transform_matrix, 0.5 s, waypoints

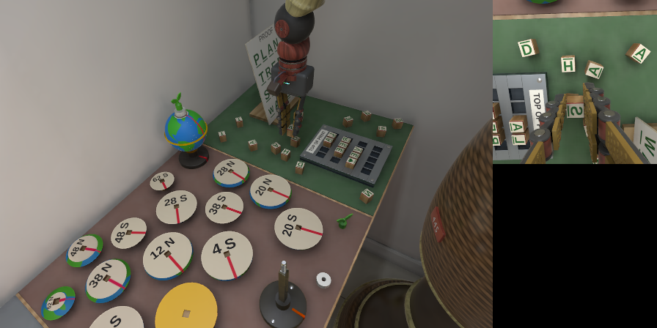R 496 -292 86, 0 0 -100, 93 -36 0, 21. Base. Camera 438 338 602, 21 -66 -72, -97 -21 -8
matrix: 0.357 0.934 0.003 0.496 0.934 -0.357 -0.005 -0.292 -0.003 0.004 -1.000 0.086; gripper: 0.021
base: 0.000 0.000 0.000

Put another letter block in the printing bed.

matrix: 0.373 0.928 0.005 0.384 0.928 -0.373 0.001 -0.245 0.003 0.004 -1.000 0.084; gripper: 0.013
